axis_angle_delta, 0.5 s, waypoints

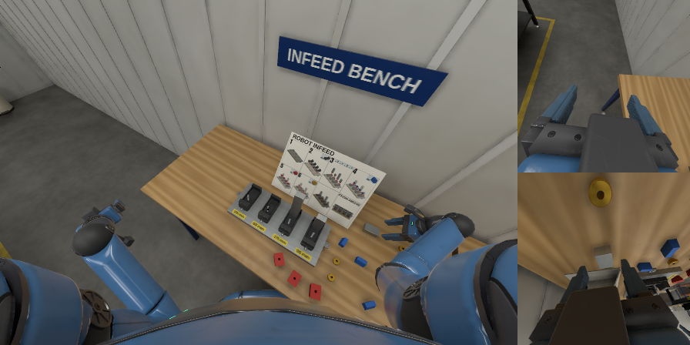R 382 -553 71, 27 42 -87, -84 54 0, 62. L 392 507 265, 58 55 -60, 71 -70 5, 94. Base. Camera 105 -2 851, 61 -2 -80, -3 -100 0

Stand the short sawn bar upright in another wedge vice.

right position: 1.5 2.3 -4.8
base: 0.0 0.0 0.0
